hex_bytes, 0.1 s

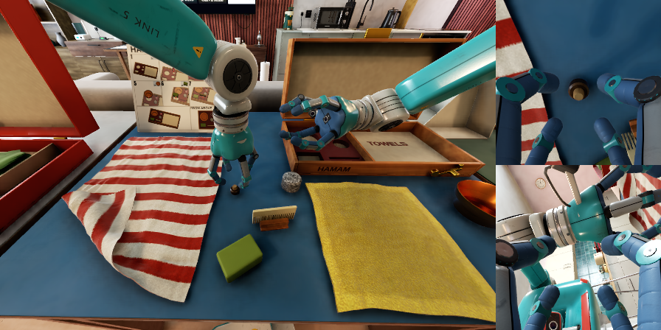R 82 152 287, -97 0 -25, 22 46 -86, 55, tips 0 -34 123, 34 0 123, 0 35 123, -34 0 123. L -30 272 268, 0 100 0, 85 0 53, 47, tips 0 31 123, 31 0 123, 0 -30 123, -30 0 123. Base. Head -14 42. Camera 325, 0 67 74, 100 0 0

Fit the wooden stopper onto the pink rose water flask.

8008008008008008008F78008008008008008008008008008008008007E87F2816800800800B488007F38007F380080080080D80080D800800800800800800800
